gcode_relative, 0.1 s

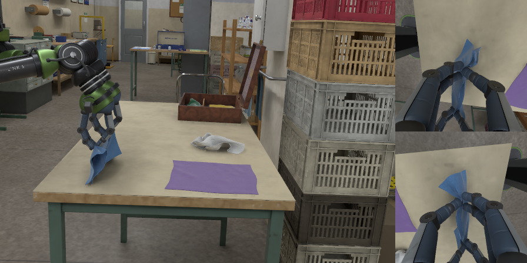R 454 -63 955, -3 0 -100, -100 1 3, 0, tips 0 -7 146, 12 9 147, -12 9 147. L 452 77 956, -3 0 -100, 100 5 -3, 0, tips 0 9 145, 12 -4 146, -12 -4 147. Base. Camera 675 -1201 1286, 5 97 -25, 100 -4 5

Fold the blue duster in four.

T1 G91 G1 X8.2 Y0.0 Z-3.7 A0.0 B1.5 C0.0 S0.0
T2 G91 G1 X8.5 Y0.3 Z-3.4 A0.1 B1.6 C0.0 S0.0
